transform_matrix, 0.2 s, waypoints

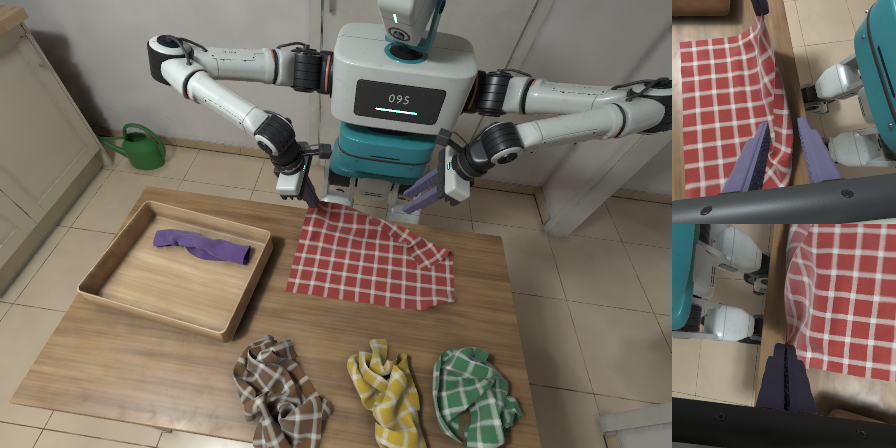R 303 -174 117, -19 26 -95, 98 -3 -21, 2. L 302 66 171, -11 -46 -88, -99 3 11, 36. Base. Camera 869 -77 800, -59 -3 -80, -14 99 6
right matrix: 0.083 0.978 -0.192 0.303 0.965 -0.030 0.262 -0.174 0.250 -0.207 -0.946 0.117; gripper: 0.002
left matrix: 0.022 -0.993 -0.112 0.302 -0.886 0.033 -0.462 0.066 0.462 0.110 -0.880 0.171; gripper: 0.036
base: 0.000 0.000 0.000

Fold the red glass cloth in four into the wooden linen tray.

right matrix: 0.083 0.978 -0.192 0.303 0.964 -0.030 0.264 -0.174 0.252 -0.207 -0.945 0.117; gripper: 0.001
left matrix: 0.024 -0.995 -0.099 0.303 -0.847 0.032 -0.531 0.034 0.532 0.096 -0.841 0.170
